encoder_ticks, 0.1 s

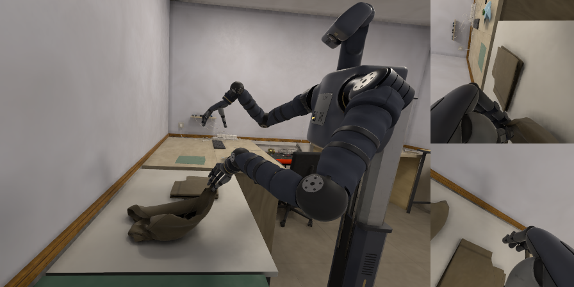R joints 50 48 -32 115 48 -96 40, 546 -262 416, 0 0 -100, 100 0 0, 96, tips 15 -12 123, 21 106 124, 4 106 125, -13 107 122, -28 104 102. L joints 37 34 -66 106 39 -42 -39, 501 19 184, 58 -3 -82, 4 100 -1, 0, tips 16 -36 125, 20 -50 126, 5 -49 126, -12 -47 122, -28 -88 110. Torso joints 878. Base. Camera 430 800 532, 10 -98 -20, -99 -11 6
2619,2593,1689,3360,2591,951,2499,96,15,-12,123,21,106,124,4,106,125,-13,107,122,-28,104,102,2464,2437,1301,3258,2490,1566,1607,0,16,-36,125,20,-50,126,5,-49,126,-12,-47,122,-28,-88,110,878,0,0,2048

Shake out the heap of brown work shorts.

2618,2594,1689,3360,2591,950,2499,96,15,-12,123,21,106,124,4,106,125,-13,107,122,-28,104,102,2463,2435,1299,3259,2488,1560,1610,0,20,-73,106,19,-30,116,5,-37,120,-12,-48,122,-28,-88,110,878,0,0,2048
